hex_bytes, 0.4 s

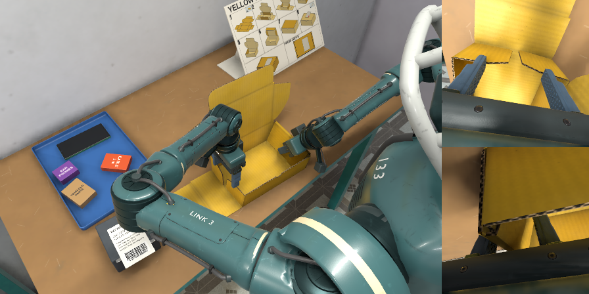R 205 846 682, -30 84 45, -83 0 -55, 45. L 10 794 552, 1 100 1, -56 0 83, 80. Base. Camera 879, 0 78 63, 100 1 0

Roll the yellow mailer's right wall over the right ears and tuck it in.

8048067FB7F67F9804E58800800800800800800462800800800
